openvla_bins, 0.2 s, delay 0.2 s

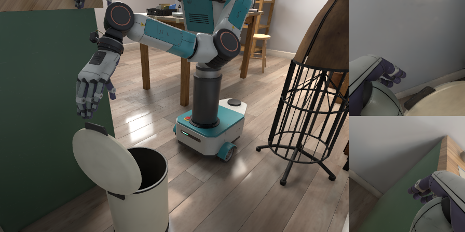R -291 -412 790, 0 87 49, -71 35 -62, 93, tips 15 -10 122, 21 103 119, 4 105 123, -13 105 119, -28 101 98. L -202 -33 569, 0 87 49, 44 -44 78, 93, tips 15 10 122, 21 -103 119, 4 -105 123, -13 -106 119, -28 -102 98. Camera 916, 0 -87 -49

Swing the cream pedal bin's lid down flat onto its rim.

128 128 128 128 128 128 255 128 128 128 128 128 128 128 128 128 128 128 128 128 128 128 122 138 128 128 128 128 255 128 128 128 128 128 128 128 128 128 128 128 128 128 128 128
